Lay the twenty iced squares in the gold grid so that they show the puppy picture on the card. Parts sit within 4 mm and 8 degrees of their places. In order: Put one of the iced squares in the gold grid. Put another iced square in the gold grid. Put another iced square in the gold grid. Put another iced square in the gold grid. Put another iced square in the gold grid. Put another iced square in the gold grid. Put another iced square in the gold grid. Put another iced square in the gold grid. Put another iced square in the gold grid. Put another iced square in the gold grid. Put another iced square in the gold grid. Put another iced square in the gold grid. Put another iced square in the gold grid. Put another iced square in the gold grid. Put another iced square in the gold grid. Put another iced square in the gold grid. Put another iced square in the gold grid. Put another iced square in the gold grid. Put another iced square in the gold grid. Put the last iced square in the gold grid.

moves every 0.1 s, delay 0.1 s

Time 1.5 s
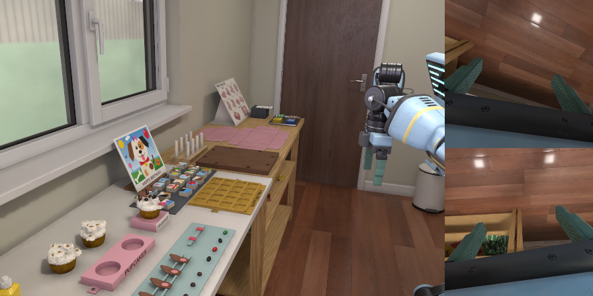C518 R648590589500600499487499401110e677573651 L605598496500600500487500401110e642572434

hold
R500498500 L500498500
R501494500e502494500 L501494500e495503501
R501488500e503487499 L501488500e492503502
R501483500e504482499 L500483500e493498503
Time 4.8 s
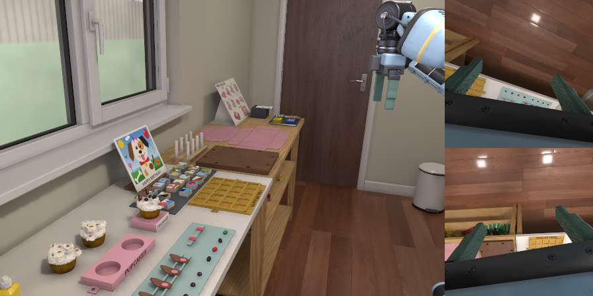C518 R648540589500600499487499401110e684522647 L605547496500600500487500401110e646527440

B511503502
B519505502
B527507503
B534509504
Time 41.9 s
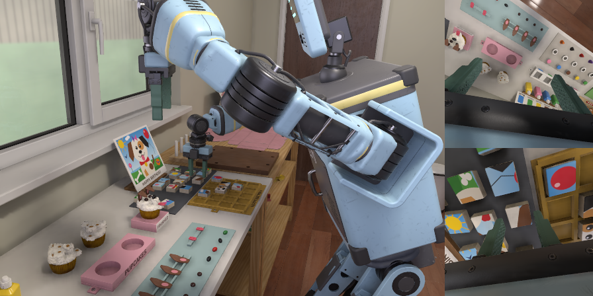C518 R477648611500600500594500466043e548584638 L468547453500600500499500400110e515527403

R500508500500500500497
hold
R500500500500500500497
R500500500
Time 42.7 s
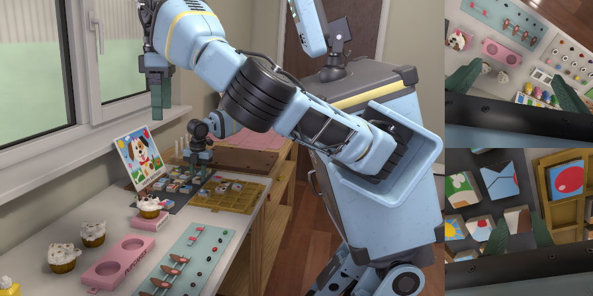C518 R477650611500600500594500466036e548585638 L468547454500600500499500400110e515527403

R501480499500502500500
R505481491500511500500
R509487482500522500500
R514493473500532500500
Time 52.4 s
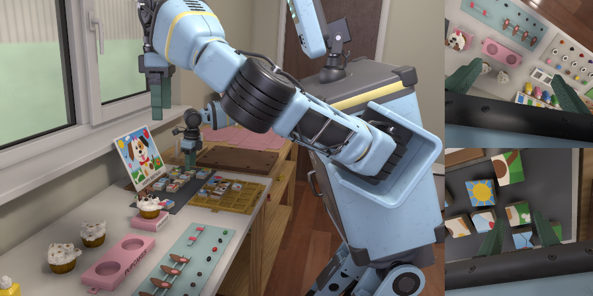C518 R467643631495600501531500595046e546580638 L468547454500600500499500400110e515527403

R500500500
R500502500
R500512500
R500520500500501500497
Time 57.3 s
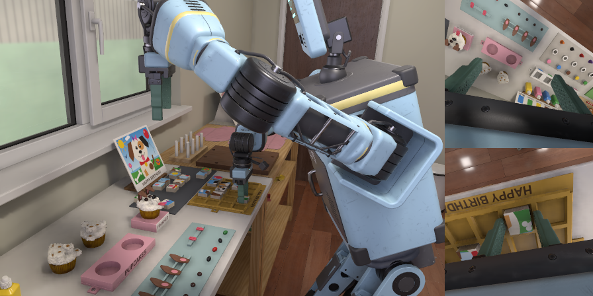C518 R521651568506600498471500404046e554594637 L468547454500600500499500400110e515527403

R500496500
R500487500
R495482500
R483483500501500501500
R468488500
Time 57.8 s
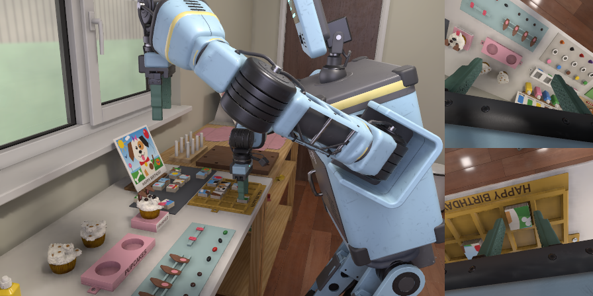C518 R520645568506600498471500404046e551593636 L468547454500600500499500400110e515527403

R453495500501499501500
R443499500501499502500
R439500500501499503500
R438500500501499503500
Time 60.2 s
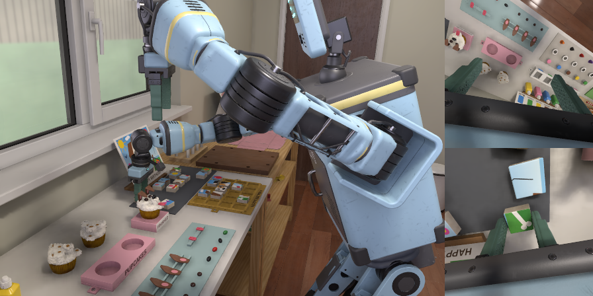C518 R428650565495600501476500403040e506588583 L468547454500600500499500400110e515527403

hold
R500500500500500500497
hold
R500498500
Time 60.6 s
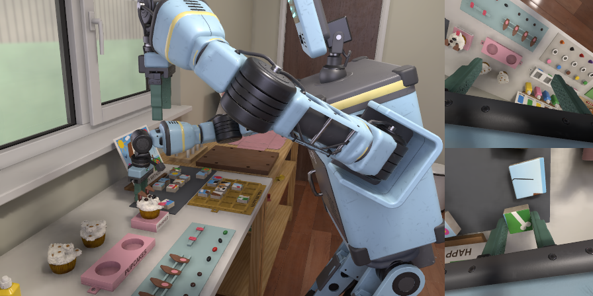C518 R428650565495600501476500403037e506588583 L468547454500600500499500400110e515527403

R500490500
R501481500500499501500
R512481498500494500500e507497524
R525487497500488500500
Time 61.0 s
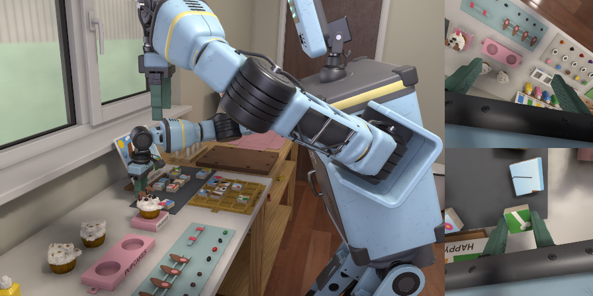C518 R429644565494600501478500403036e507587588 L468547453500600500499500400110e515527403

R537494496500483500500
R544498494500479499500
R550500493500475499500
R557500492499472499500
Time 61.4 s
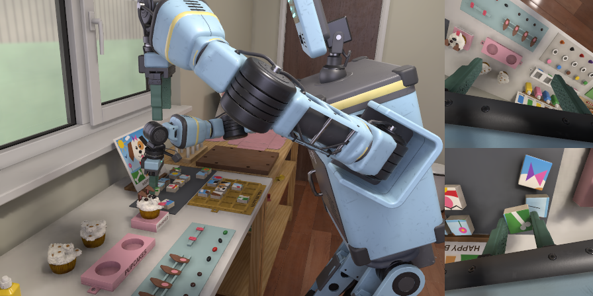C518 R445642564493600500505501400036e516592605 L468547454500600500499500400110e515527403

R560500491499471499500e529504536
R560500491500471499500e526500531
R561501491500471499500
R561501492500471499500
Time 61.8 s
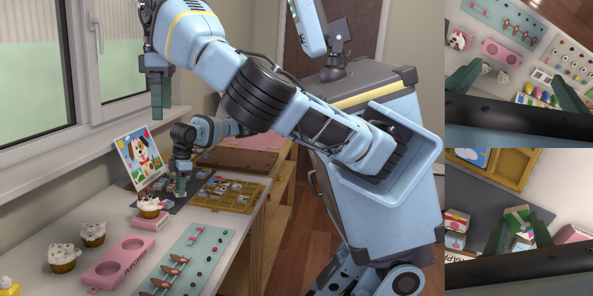C518 R467642561494600498541501409036e524593617 L468547454500600500499500400110e515527403

R560500492500470499500
R559500491500471499500
R559501491499471499500
R558503492499472499500
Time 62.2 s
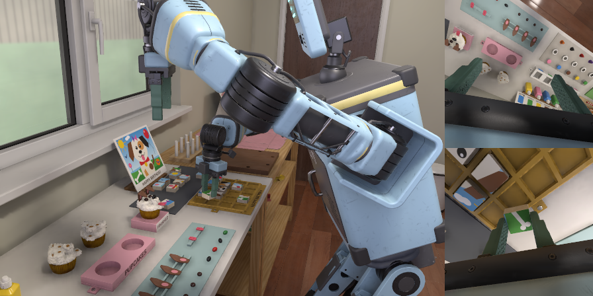C518 R496642558495600496579501439036e537592628 L468547454500600500499500400110e515527403

R550504493500475499500
R538503494500481499500
R524502496500488499500e504498504
hold
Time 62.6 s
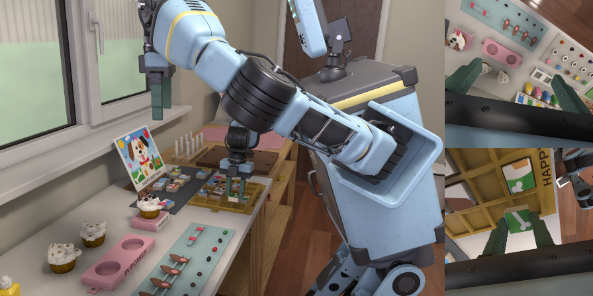C518 R516643556498600494595500468036e542592632 L468547454500600500499500400110e515527403

hold
R499500500
hold
R500502500
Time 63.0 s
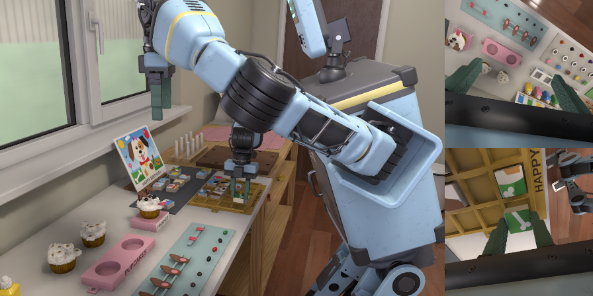C518 R517643555498600494595500470036e542592632 L468547454500600500499500400110e515527403

R501509499
R501516499
R500516499
R500511500
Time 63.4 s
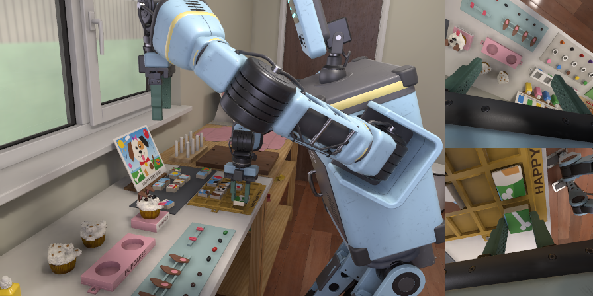C518 R517648555498600495595500470036e542594631 L468547454500600500499500400110e515527403

R500506500
R500502500500500500510
hold
R500500500
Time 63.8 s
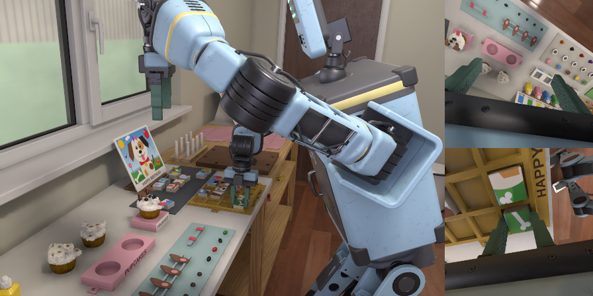C518 R517650555498600495595500470046e543595631 L468547454500600500499500400110e515527403

hold
R500498500
R500490500
R497482502
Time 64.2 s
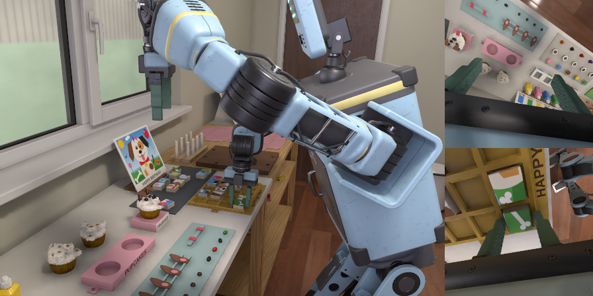C518 R517648555498600494595500470046e542594631 L468547454500600500499500400110e515528403

R489482507
R477487513501499500500
R465494520
R456499526501500500500
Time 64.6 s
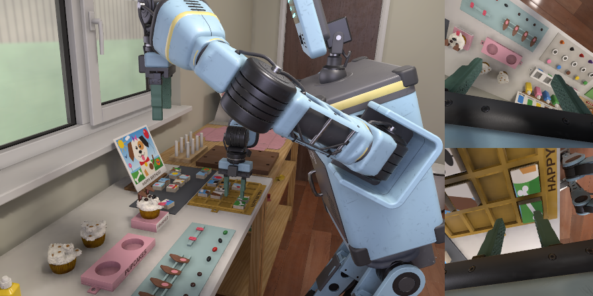C518 R508643560498600495596500471046e541590632 L468547453500600500499500400110e515527403

R453501528501500499500
R452500528502499499500
R452500528502499500500
R451500529e486494493
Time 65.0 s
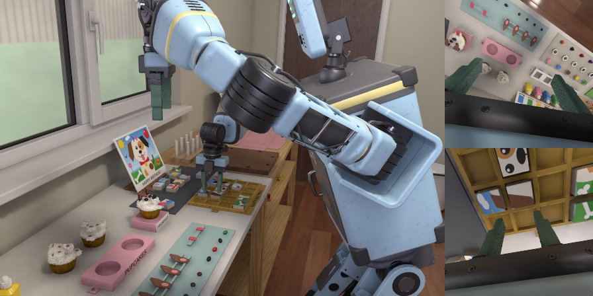C518 R487643572500600497596499471046e538588631 L468547454500600500499500400110e515527403

R452501529502500500500e484494491
R452501528502499500500
R452502528502499500500
R455502526
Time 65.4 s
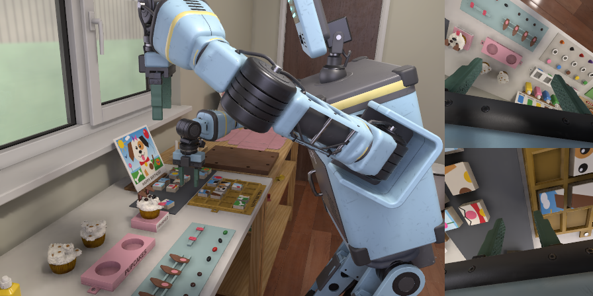C518 R465643584500600498596499472046e530586625 L468547454500600500499500400110e515527403

R463502522502500500500
R475502515
R487502508
hold
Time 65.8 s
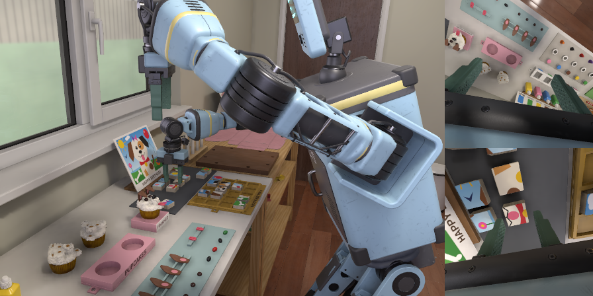C518 R454644590501600500596499472046e524586620 L468547454500600500499500400110e515527403

hold
hold
hold
R500511499
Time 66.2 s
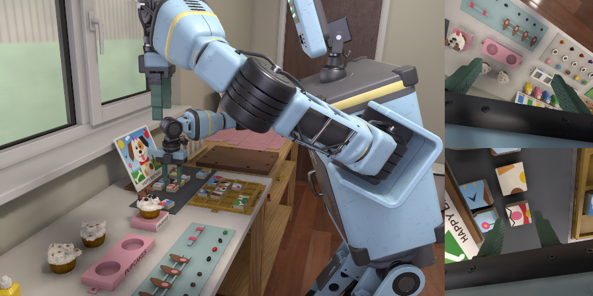C518 R453644590500600500596500472046e524586620 L468547454500600500499500400110e515527403

R500521499500499500497
R500518499
R500507500500500501497
hold
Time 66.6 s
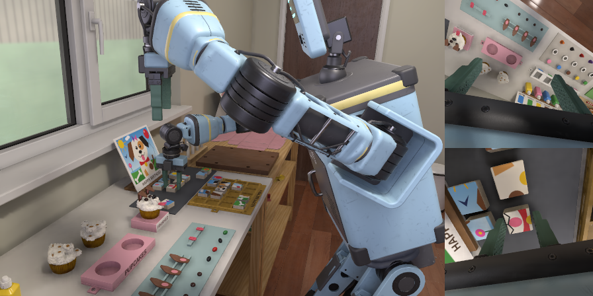C518 R453650590500600500596500473040e524589619 L468547454500600500499500400110e515527403

R500500500500500500497
hold
R500500500500500500497
hold
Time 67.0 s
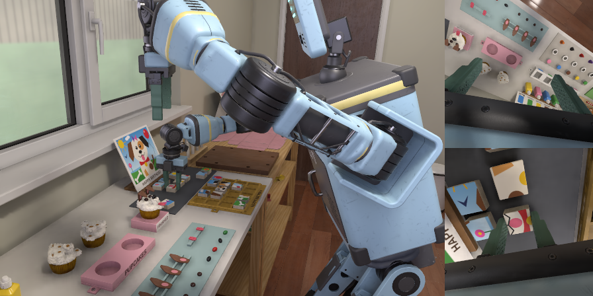C518 R453650590500600500596500473037e524589619 L468547454500600500499500400110e515527403

R500494501
R500484500
R506479499
R518484497
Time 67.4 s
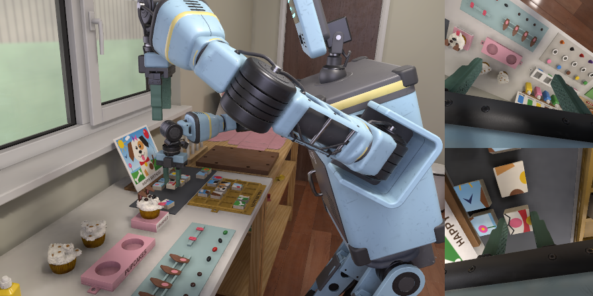C518 R454644590500600500596500473036e525587621 L468547453500600500499500400110e515527403

R531490496e519494520
R543496494e527495524
R552499493500501500500e532496525
R555500492e534495524
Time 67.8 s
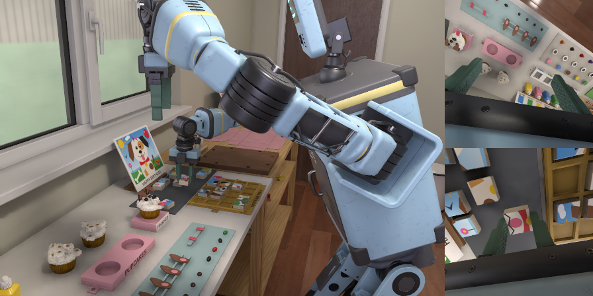C518 R472642588499600501596501472036e536585630 L468547454500600500499500400110e515527403

R556501492499501499500
R556501492499501499500
R555501492
R555502492499501499500
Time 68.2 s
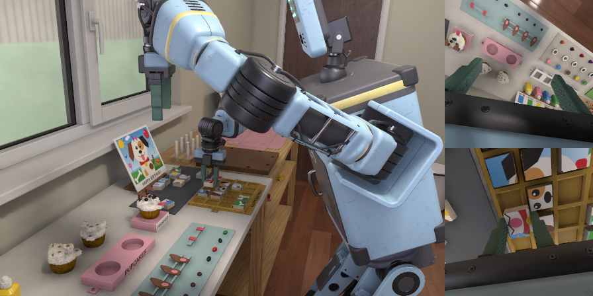C518 R496642585499600500596501471036e550582640 L468547454500600500499500400110e515527403

R548502493
R538503495500501499500
R523503497
R510502498
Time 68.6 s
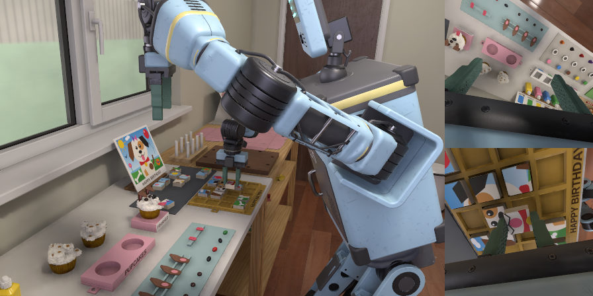C518 R512643584500600501595500470036e558579643 L468547454500600500499500400110e515527403

R502500499499500500500
R500500500
hold
hold
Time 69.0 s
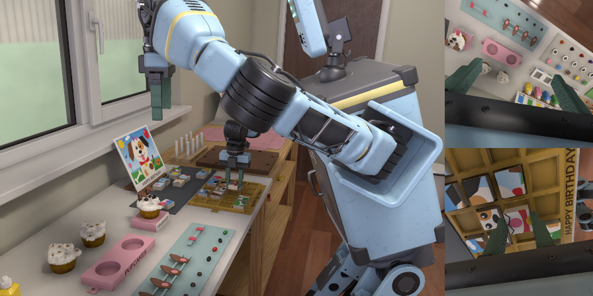C518 R513643583500600500595500470036e560578644 L468547454500600500499500400110e515527403

R500509500
R499517500
R499516500
R500511500
R501506500
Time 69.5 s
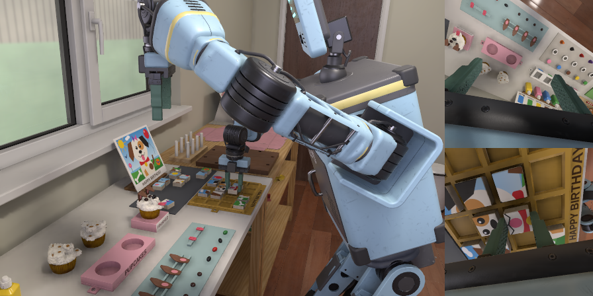C518 R513649583500600500595500470036e559580643 L468547454500600500499500400110e515527403

R500503500500500500504
hold
R500499500
R500490500
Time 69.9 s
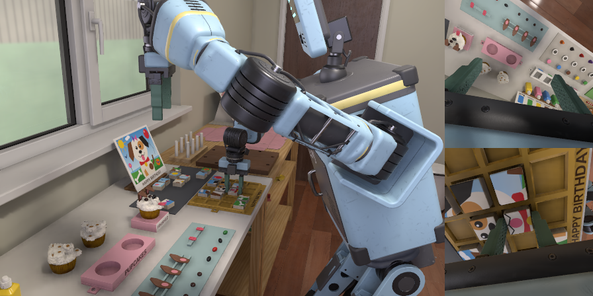C518 R513650583500600500595500470040e559581643 L468547454500600500499500400110e515527403

R498482502
R492482511
R484487522500501500506
R474493535
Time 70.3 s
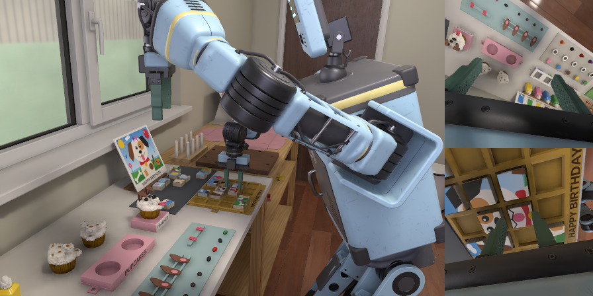C518 R510644587500600500595500470040e561577644 L468547453500600500499500400110e515527403

R467498545501501500500
R464500550501501500500
R463500551500501500500e494496499
R464501550500501500500
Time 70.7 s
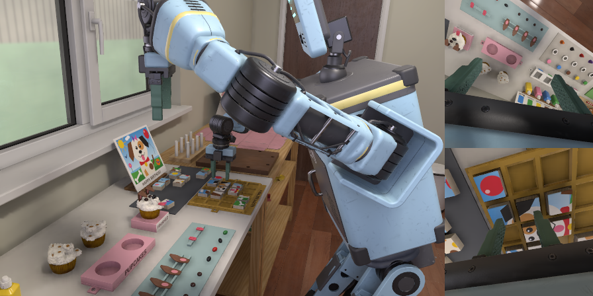C518 R496643606500600500595500468046e560575645 L468547454500600500499500400110e515527403

R465502548501501500500
R472503538501501500500
R480503527
R489502515
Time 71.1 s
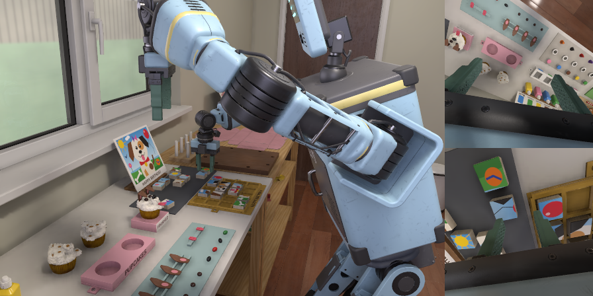C518 R482643624500600500594499467046e555577642 L468547454500600500499500400110e515527403

hold
hold
hold
R500511500
